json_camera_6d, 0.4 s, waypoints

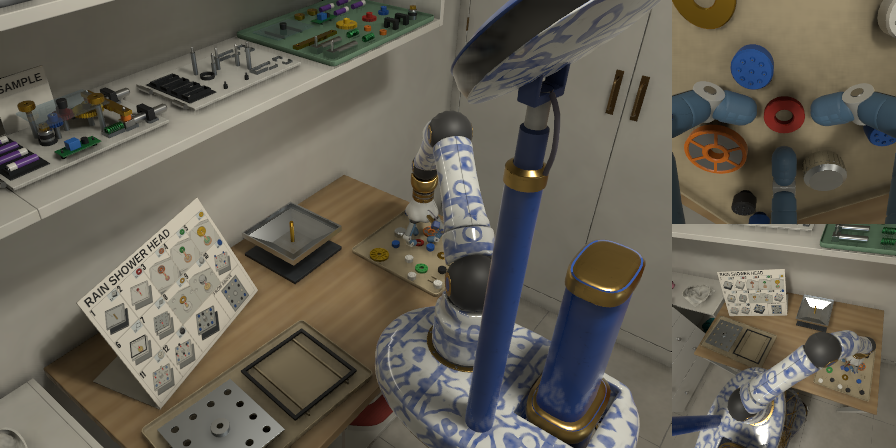R 244 48 1800, 2 81 58, -98 -11 18, 39, tips 0 -28 132, 24 14 132, -24 14 132. Base. Camera 1118, -2 -81 -59
{"arm": {"position": [0.244, 0.048, 1.800], "rotation": [-0.216, 0.574, -0.790, -0.976, -0.114, 0.185], "gripper": 0.039, "thumb": [0.000, -0.028, 0.132], "index": [0.024, 0.014, 0.132], "middle": [-0.024, 0.014, 0.132]}, "base": [0.000, 0.000, 0.000]}

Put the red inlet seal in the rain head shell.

{"arm": {"position": [0.244, 0.059, 1.808], "rotation": [-0.208, 0.579, -0.789, -0.978, -0.114, 0.174], "gripper": 0.030, "thumb": [0.000, -0.026, 0.132], "index": [0.020, 0.012, 0.132], "middle": [-0.021, 0.013, 0.132]}, "base": [0.000, 0.000, 0.000]}
